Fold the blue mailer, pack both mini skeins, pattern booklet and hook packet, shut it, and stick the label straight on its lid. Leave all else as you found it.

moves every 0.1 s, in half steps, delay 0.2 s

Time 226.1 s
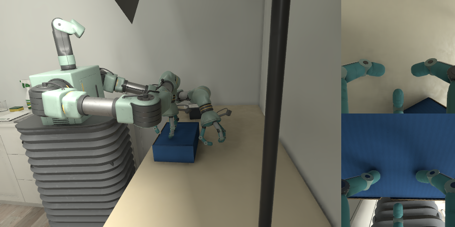C518 R487598480488599502434494425069t500459646i535520645m460523646e474548412 L543610465520583448517444419045t500530632i526485632m473485632e481570545

R541506485 L555442565i496502500m503502500
R542506484 L547420582t500502500i499500500m501501500
R539504483 L535404592t500499499i497502498m504502498
R530492487 L521396601500498500500t500502500i500500501m500500501
R517472489 L510400609499494498500t500498499i496502498m504502498
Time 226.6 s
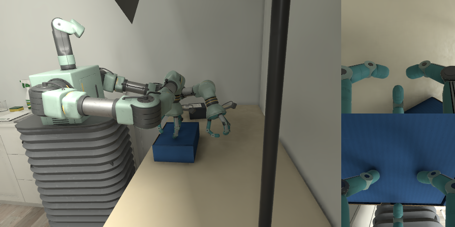C518 R493597478487599503435494425071t500458646i535523645m460523646e474549412 L552603474521583448517444419030t500523632i521488632m480488632e483565545

R505440489 L489420618495486496500t500496498i493504497m507504497e483488605
R494416480500500500500 L463444625488478493500t500499500i499501500m501501500
R479418449501500497500t500499500i502501500m499501500 L437468630484468491500t500498499i498502499m503502499
R467438414499500496500 L424486632482462488500t500502502i503498503m496498503
R459462383498500494500 L418496629482460488500
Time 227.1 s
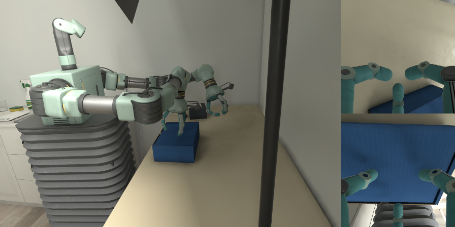C518 R497591475487599502434493425076t500454647i539523646m460523646e474543411 L554586495525581447521442421021t500520631i516491630m485491630e482558563

R455476367498500494500 L417502625482460488500
R453484361498500494500 L416502623481460489500e383558623
R452486362498500494500 L415502626481460489500i501500500m499499500e373554613
R453488363498500494500 L416502627481460489500
R453488363497500492500 L416502627482458488500
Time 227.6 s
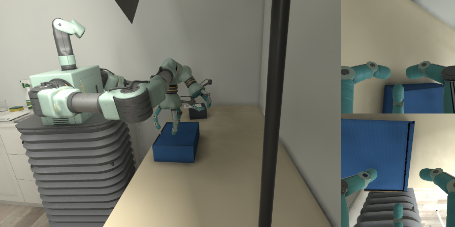C518 R490583455491600502434495425078t500453647i541524646m460523646e467536391 L540585521546572447535431436027t500522632i518489633m481490633e463570593

R453488363497500492500 L416504627482458488500
R453488363497500492500 L417502625482460488500
R455488371498500494500e405512407 L423502618482462488500
R459488381498500494500 L427502611483464489500e358456575
R465490401 L434504599484466491500e370442565
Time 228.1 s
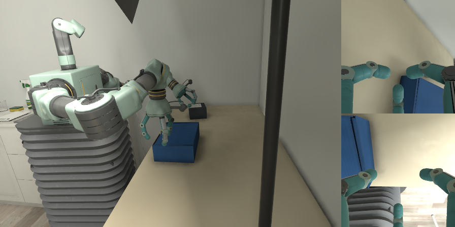C518 R481581428496600501434498425078t500453647i541524646m459524646e449536368 L524586547565561455544421458028t500522633i519489633m481489633e434576614

R472492422498500497500 L438502591487470492500e381460545
R479494439 L443502584487472492500e390506515
R484496458499500498500 L440504590486470490500e384552491
L433504605483466489500e371574472
L431516613483464489500
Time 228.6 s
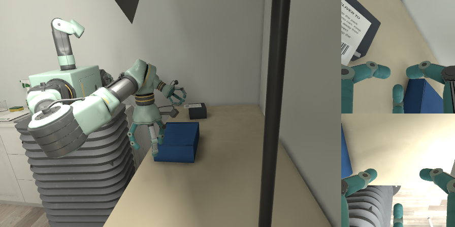C518 R474579409500600500434500425078t500453647i541524646m459524646e433538355 L512586567578551465546414477028t500522633i519489633m481489633e408570625

L440534612486464490500
L465562585490472492500
L497494502500500500500
hold
hold
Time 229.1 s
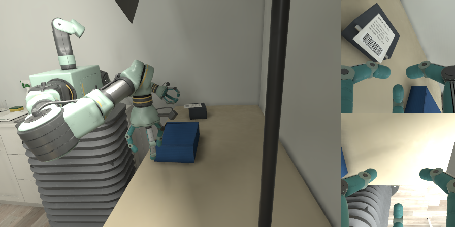C518 R474579406500600500434500425078t500453647i541524646m459524646e430538353 L505587581585545473544411490028t500522633i519489633m481489633e391580622

hold
hold
B500499499
B499491498
B499477497
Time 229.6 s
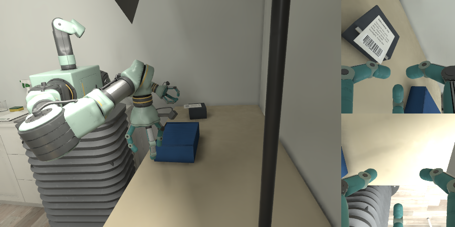C518 R474579406500600500434500425078t500453647i541524646m459524646e430538353 L504586581585545473544411490028t500522633i519489633m481489633e391580622

B498460495
B497447493
B496439491
B496437492
B497440492
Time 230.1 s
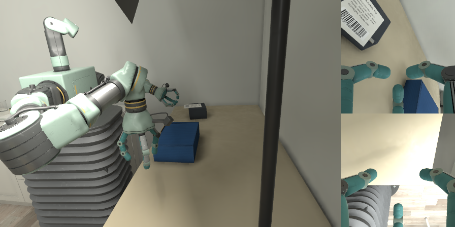C518 R469579389500600500433500426078t500453647i541524646m459524646e426538339 L503586563585545471544411490028t500522633i519489633m481489633e391579609

B497449493
B498461495
B498477497
B499491502
B499496513
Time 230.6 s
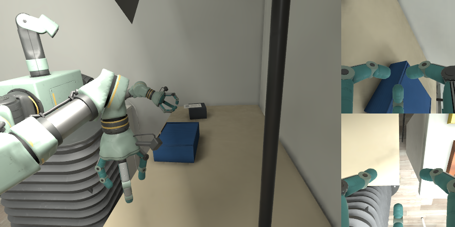C518 R463579360500600500431500428078t500453647i541524646m459524646e419538312 L501586534584545470543411488028t500522633i519489633m481489633e389580581

B498494530
B496488548
L496492491502500499500 B495484561
B494481571
B494480576
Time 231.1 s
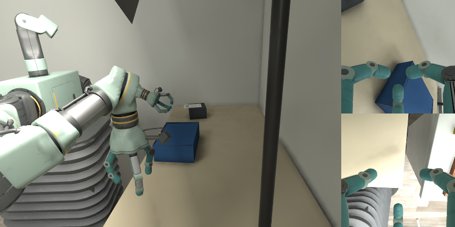C518 R469579367500600499438499422078t500453647i541524646m459524646e427538311 L491587543586545477545411493028t500522633i519489633m481489633e378579578

B494480576
B495482571
B495485562
B496488549
B497491533
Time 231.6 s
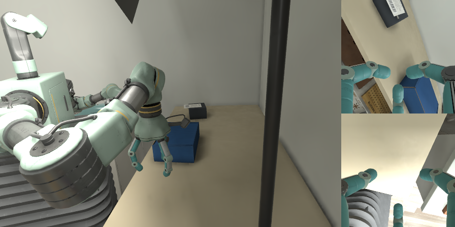C518 R482579383500600500459500409078t500453647i541524646m459524646e455538319 L459586559589545500545411504028t500522633i519489633m481489633e342580566

hold
L499498498
hold
hold
hold
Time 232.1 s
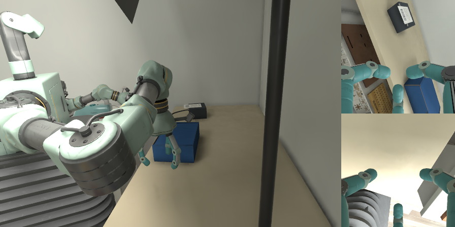C518 R485579389500600500467500406078t500453647i541524646m459524646e466538324 L449586563589545507544411507028t500522633i519489633m481489633e329580558

hold
hold
hold
hold
L522500514500502500500
L549504530502504499500
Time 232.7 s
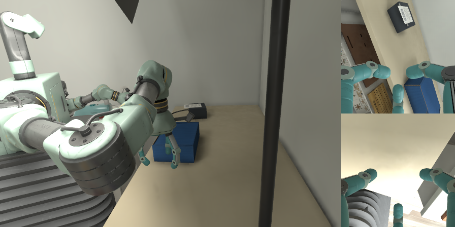C518 R485579389500600500466500406078t500453647i541524646m459524646e465538324 L449586563589545507544411507028t500522633i519489633m481489633e329580559

L585508552502506499500
L606512566503508498500
L620514576503510498500
L625516580503510498500
L626514582503510498500
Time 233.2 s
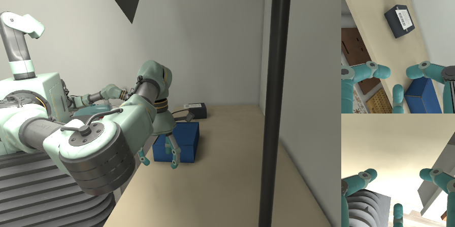C518 R485579389500600500466500406078t500453647i541524646m459524646e465538324 L462588570590544504544410505028t500522633i519489633m481489633e338577564

L628514581503510498500
L627518576505510497500
L625526566503510498500
L616544545
L604558522502504499500
